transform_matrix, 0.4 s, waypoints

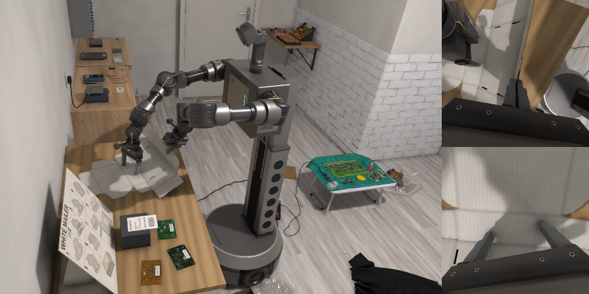R 666 -44 16, 16 8 -98, 44 -90 0, 96. L 480 2 113, 27 -33 -90, -96 -16 -22, 3. Base. Camera 927 1504 1139, -37 -76 -53, -92 39 8
right matrix: 0.884 0.441 0.156 0.666 0.434 -0.897 0.077 -0.044 0.174 0.000 -0.985 0.016; gripper: 0.096
left matrix: 0.069 -0.962 0.265 0.480 -0.929 -0.159 -0.333 0.002 0.362 -0.223 -0.905 0.113; gripper: 0.003
base: 0.000 0.000 0.000

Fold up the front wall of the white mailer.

right matrix: 0.884 0.447 0.139 0.661 0.442 -0.895 0.067 -0.045 0.155 0.002 -0.988 0.001
left matrix: 0.020 -0.921 0.389 0.531 -0.938 -0.152 -0.311 0.009 0.346 -0.358 -0.867 0.172; gripper: 0.000
